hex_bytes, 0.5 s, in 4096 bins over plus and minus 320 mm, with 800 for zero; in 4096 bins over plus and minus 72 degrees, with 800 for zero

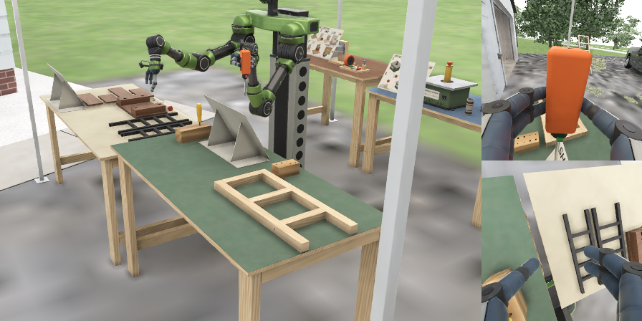R -494 727 2856, -27 94 20, -37 -29 88, 60, tips 0 -39 146, 12 38 146, -12 38 146. L 22 531 2482, 21 12 -97, -98 0 -21, 35, tips 0 28 145, 12 -25 145, -12 -24 145. Base. Camera 1815, 0 38 92, 100 0 0

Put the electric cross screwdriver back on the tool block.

8018008018008008008678008008008008008008008008008008027FF800800800D668008008008008008008008008007E540A7D0
